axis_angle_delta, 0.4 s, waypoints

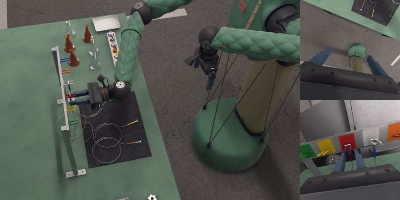R 1054 173 319, 99 -11 0, -11 -99 0, 28. L 548 335 462, 0 0 -100, 0 -100 0, 110. Camera 1118 1197 1631, -23 -56 -80, -94 34 3

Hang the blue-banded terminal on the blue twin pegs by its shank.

right position: -3.0 -0.2 0.0
left position: 0.0 0.0 0.0; rotation: -0.68 0.47 -0.56 0.1
